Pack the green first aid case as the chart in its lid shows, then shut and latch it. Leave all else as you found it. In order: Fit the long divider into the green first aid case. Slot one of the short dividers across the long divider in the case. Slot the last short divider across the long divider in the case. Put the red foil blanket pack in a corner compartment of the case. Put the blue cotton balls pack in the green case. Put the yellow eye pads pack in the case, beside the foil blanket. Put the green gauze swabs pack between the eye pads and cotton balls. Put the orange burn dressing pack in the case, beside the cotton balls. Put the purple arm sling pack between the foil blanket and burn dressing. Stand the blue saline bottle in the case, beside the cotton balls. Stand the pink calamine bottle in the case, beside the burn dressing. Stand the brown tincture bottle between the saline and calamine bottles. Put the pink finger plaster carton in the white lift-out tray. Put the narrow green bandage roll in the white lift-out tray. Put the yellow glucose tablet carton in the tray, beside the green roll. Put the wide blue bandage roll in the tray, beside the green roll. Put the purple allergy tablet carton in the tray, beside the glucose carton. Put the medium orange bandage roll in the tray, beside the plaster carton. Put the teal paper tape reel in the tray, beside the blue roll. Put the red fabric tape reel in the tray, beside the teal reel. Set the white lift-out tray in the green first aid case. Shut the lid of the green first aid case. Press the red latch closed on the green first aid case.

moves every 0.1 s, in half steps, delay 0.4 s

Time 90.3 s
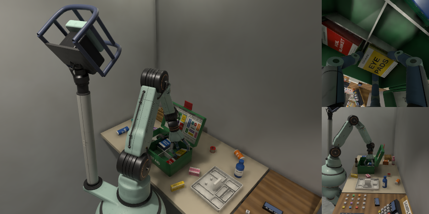C531 R526723489524593472573502568065t500461646i536521646m465520647e491592463

hold
hold
Rm498501500
hold
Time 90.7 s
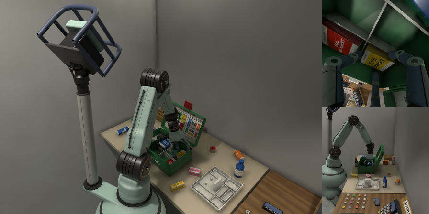C531 R526723489524593472573502568070t500457646i538522646m464521647e491592463

Rm497501500
hold
hold
R498476504
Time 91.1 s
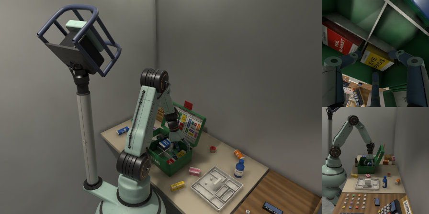C531 R526723489524593472573502568070t500457646i538522646m463521647e491592463

R490450511t500494500i505503500m492504500
R471444536t500493500i506503500m492504500
R451446567m495503500
R439450585i503502500m499501500
